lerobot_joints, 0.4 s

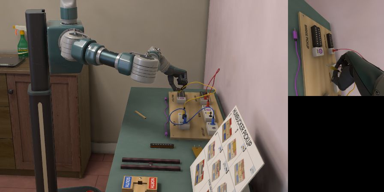R joints 81 45 -92 118 30 -80 47, 562 -114 101, 27 -42 -87, 90 42 7, 0, tips 18 35 106, 19 55 109, 7 45 63, -10 43 55, -22 42 50. Torso joints 642. Base. Camera 1 -1805 713, 20 92 -34, 98 -21 2
{"j1.pos": 80.9, "j2.pos": 44.5, "j3.pos": -92.5, "j4.pos": 118.3, "j5.pos": 30.3, "j6.pos": -79.6, "j7.pos": 47.2, "grip.pos": 0, "thumb_x.pos": 17.6, "thumb_y.pos": 35.2, "thumb_z.pos": 106.4, "index_x.pos": 18.6, "index_y.pos": 54.6, "index_z.pos": 108.7, "middle_x.pos": 6.7, "middle_y.pos": 44.9, "middle_z.pos": 62.6, "ring_x.pos": -9.9, "ring_y.pos": 43.4, "ring_z.pos": 55.3, "little_x.pos": -22.5, "little_y.pos": 41.6, "little_z.pos": 50.2, "t1.pos": 642.2, "forward.pos": 0.0, "left.pos": 0.0, "turn_left.pos": 0.0}

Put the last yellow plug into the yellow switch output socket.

{"j1.pos": 83.6, "j2.pos": 48.3, "j3.pos": -98.5, "j4.pos": 116.6, "j5.pos": 20.3, "j6.pos": -78.0, "j7.pos": 36.3, "grip.pos": 0, "thumb_x.pos": 18.9, "thumb_y.pos": 45.7, "thumb_z.pos": 101.1, "index_x.pos": 21.4, "index_y.pos": 42.8, "index_z.pos": 101.4, "middle_x.pos": 6.7, "middle_y.pos": 44.9, "middle_z.pos": 62.7, "ring_x.pos": -10.8, "ring_y.pos": 43.2, "ring_z.pos": 55.4, "little_x.pos": -22.2, "little_y.pos": 41.5, "little_z.pos": 50.2, "t1.pos": 641.9, "forward.pos": 0.0, "left.pos": 0.1, "turn_left.pos": 0.0}
